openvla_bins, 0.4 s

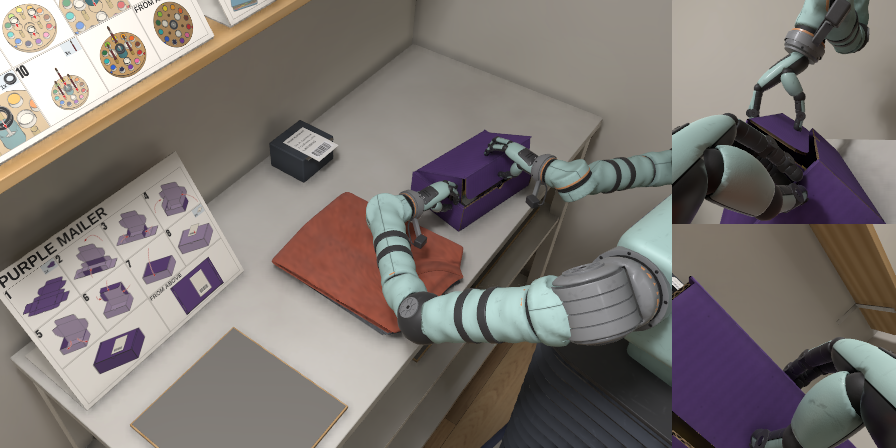R 362 -136 1537, -38 18 91, -48 -88 -2, 44, tips 12 15 104, 18 70 106, 3 72 105. L 256 -46 1510, 51 23 83, -60 78 15, 4, tips 13 -31 104, 18 -47 105, 3 -49 106. Base. Camera 1140, 0 -69 -72

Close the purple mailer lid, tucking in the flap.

144 135 134 99 144 113 144 128 126 129 128 128 128 128 127 128 125 123 121 128 128 128 8 128 128 128 128 128 128 128 129 127 128 128 128
